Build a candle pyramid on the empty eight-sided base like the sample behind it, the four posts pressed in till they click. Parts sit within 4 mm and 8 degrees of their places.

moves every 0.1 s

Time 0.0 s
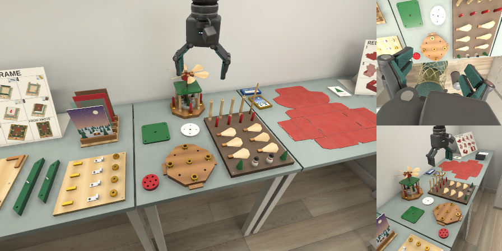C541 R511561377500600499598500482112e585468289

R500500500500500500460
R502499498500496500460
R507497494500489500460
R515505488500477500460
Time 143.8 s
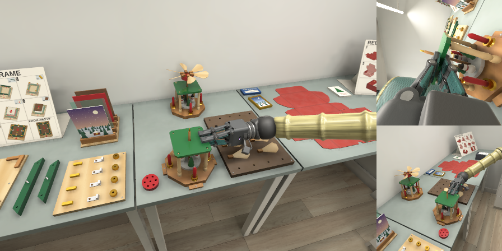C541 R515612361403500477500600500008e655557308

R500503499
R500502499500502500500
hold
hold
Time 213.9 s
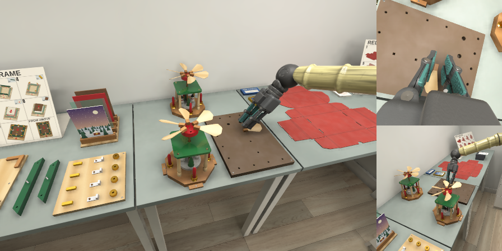C541 R564626401447584486477501597024e649540308

R499503499
hold
R499500500
hold
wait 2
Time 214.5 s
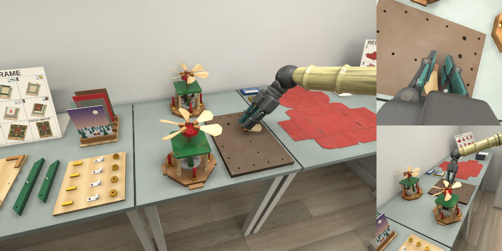C541 R563627400447584487476501597024e649540309

R500507500
R501513501
R501513501
R500508500
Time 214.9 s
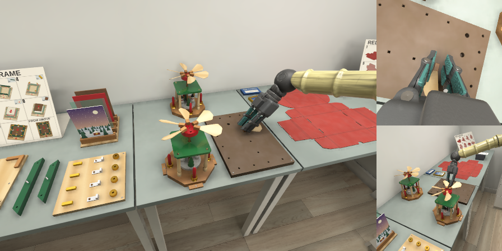C541 R564632401447584486476501597024e649542309

R499503499
R499501499
hold
R500500500500500500486
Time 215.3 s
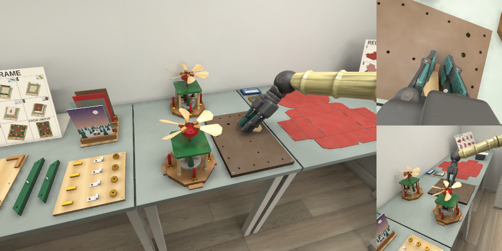C541 R564632400447584486476501597023e649543310

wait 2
R499500500500500500497
hold
R499500500500500500497
R499500500500500500497
R499500500500500500497
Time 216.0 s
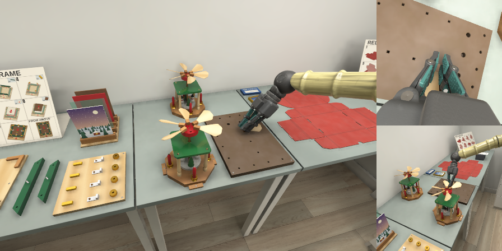C541 R564632401447584486476501597012e649543310

hold
hold
R499492500
R499481500500501500500
R497467498501502500500e503486491
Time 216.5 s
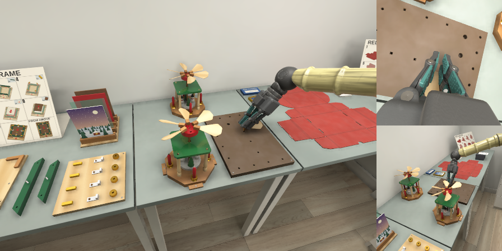C541 R563627400447584487477501597012e649541309

R493457494500505500500e504481486
R485449488500511500500e504471480
R477445482500517500500e504463473
R468446476500522501500
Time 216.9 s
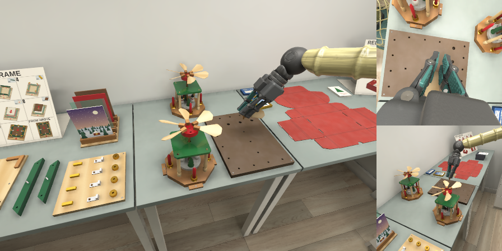C541 R556605395446584498497500600012e651529300

R463452472500526501500
R463462472500527501500
R465469473500526501500
R466474474500525500500
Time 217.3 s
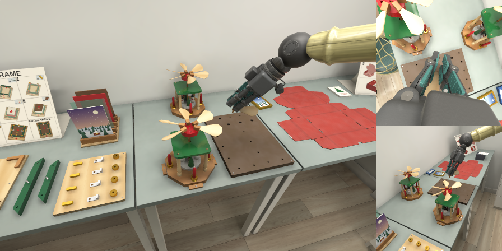C541 R540590383448583520536500593012e646507287

R467477475500525500500e467445475
R467480475500525500500e465451477
R467483475500525501500e457450477
R467486474500524501500e445446475
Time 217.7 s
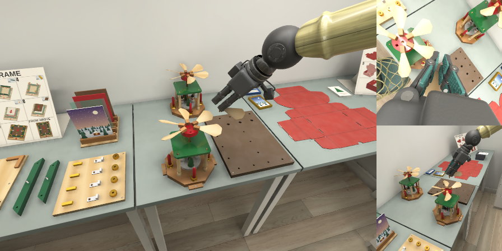C541 R526582372459583538567500574012e629483276

R466488474500524500500e433445473
R467490475500524500500e423447470
R468494475500525501500e415452468
R468498475500525501500e412461468
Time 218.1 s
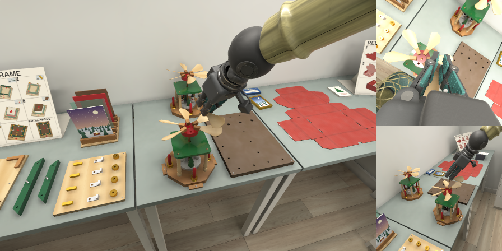C541 R513579361475583550589500545012e597460263

R470502476500523500500e418472472
R476510480500519500500e429483480
R484514487500513501500e449491492
R492513494499507501500e473498500
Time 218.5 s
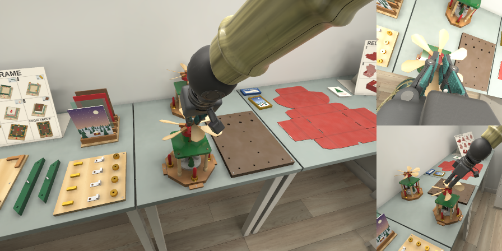C541 R504583354488583555597499522012e566452255

R498509498e491500504
R500505500e503502506
Re508502507
Re511502507
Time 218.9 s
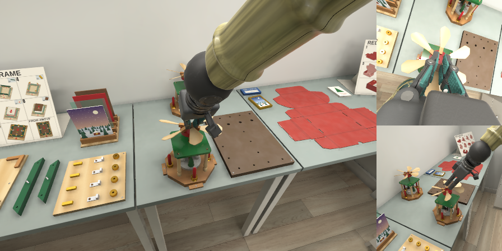C541 R503584354488583555598500521012e564452256

R500500500e510502507
Re506501504
hold
hold
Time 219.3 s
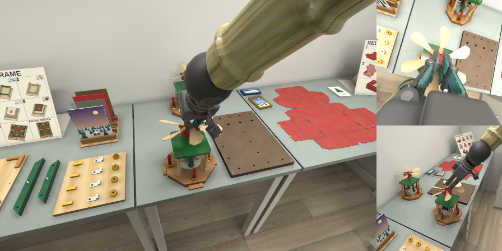C541 R503585354488583555598500521012e567452258

R500503499501501500500e493500498
R501505499502501500500e488499497
R500505499e494500500
R500504500e503501505
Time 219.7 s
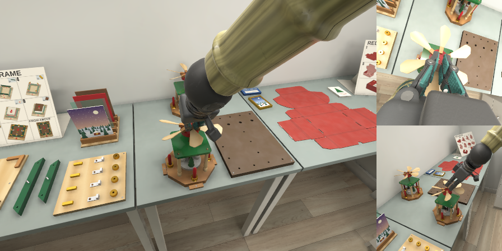C541 R504586354489582556598500521012e565452258

R501505500e508503508
R501505499e509503509
R500505498e510503510
R500505498e511504511
